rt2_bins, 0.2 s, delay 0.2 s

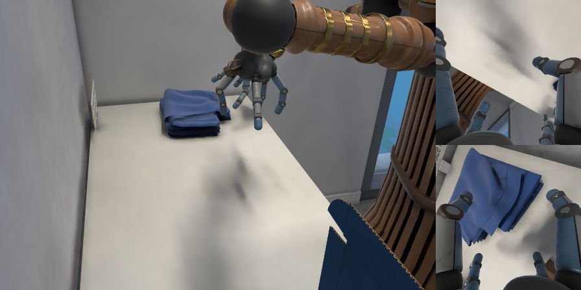R 542 -402 104, 59 2 -81, -81 -3 -59, 194, tips 0 -107 180, 111 0 178, 0 107 180, -112 0 178. L 480 41 239, 0 0 -100, 99 15 0, 140, tips 0 80 179, 146 0 157, 0 -79 179, -144 0 159. Base. Camera 482 1159 740, 7 -87 -49, -100 -9 1

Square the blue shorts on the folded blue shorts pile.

0 129 128 133 130 130 126 18 128 140 128 121 128 128 128 121 128 135 128 128 126 128 128 128 128 128 56 128 135 128 128 128 128 128 121 128 128 128 128 128 128 128
